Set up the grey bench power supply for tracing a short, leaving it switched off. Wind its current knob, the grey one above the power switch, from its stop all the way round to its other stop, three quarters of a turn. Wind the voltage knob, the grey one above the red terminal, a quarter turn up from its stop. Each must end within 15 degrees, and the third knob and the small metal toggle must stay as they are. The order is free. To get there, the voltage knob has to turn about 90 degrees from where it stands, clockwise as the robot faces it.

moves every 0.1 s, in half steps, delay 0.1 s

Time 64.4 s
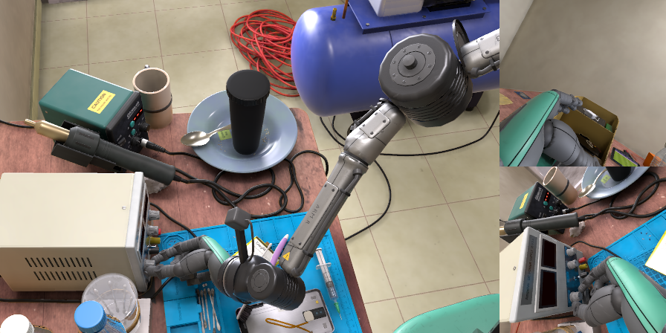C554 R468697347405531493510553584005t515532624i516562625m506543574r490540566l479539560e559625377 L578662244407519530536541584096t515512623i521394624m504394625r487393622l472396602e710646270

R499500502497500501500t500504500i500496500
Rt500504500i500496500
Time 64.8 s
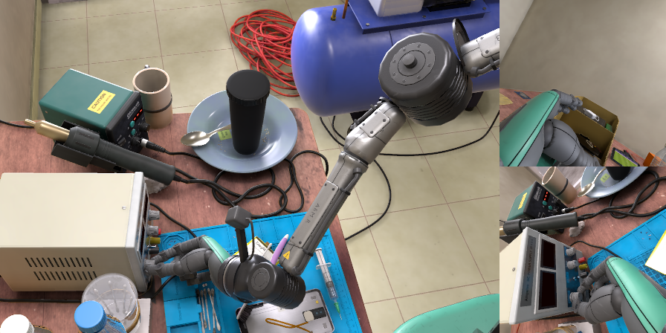C554 R468697347405530492510554584002t515534625i516560626m506543574r490540566l479539560e559625378 L578662244407519530536541584096t515512623i521394624m504394625r487393622l472396602e710646270

R500500500496502500500t503527488i505475488r500500497l501500497
R500500500486502502500t504530486i505473487m500500497
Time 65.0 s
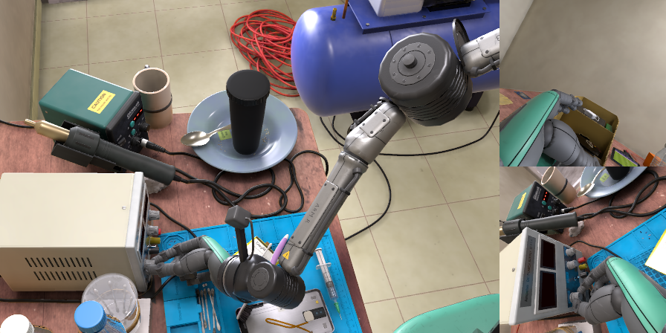C554 R468697347405530493511555583000t515536624i516559625m506543572r490540564l479539558e559625378 L578662244407519530536541584096t515512623i521394624m504394625r487393622l472396602e710646270

R501500503472502503500i505472486m500500497r500500497l501501497
R501500503450506504500m500500497r500500497
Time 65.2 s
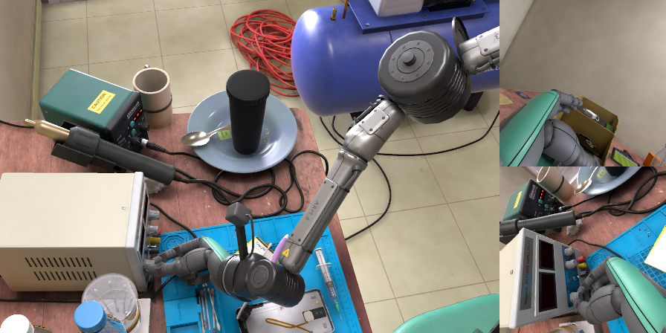C554 R468697347405528491511562578000t515537624i516558625m506544571r490540563l479540557e559625381 L578662244407519530536541584096t515512623i521394624m504394625r487393622l472396602e710646270

R501502503435508504500m500500497l500500498
R501502503426510504500i505473487m500500497r500500497l500500498
